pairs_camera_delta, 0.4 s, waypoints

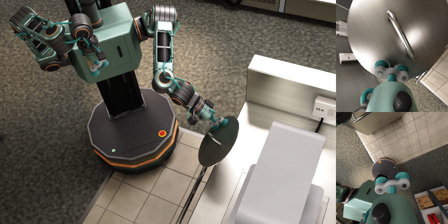R -241 -154 1343, 18 58 79, -59 71 -39, 40. L 191 47 1384, 75 59 30, -56 34 75, 0. Camera 2141, -13 -59 -80

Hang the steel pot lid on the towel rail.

R: position x=-3 y=+0 z=+0 rotation rx=+0.0 ry=+0.1 rz=-0.1 | L: position x=-19 y=+26 z=-7 rotation rx=+9.4 ry=+23.5 rz=-4.3
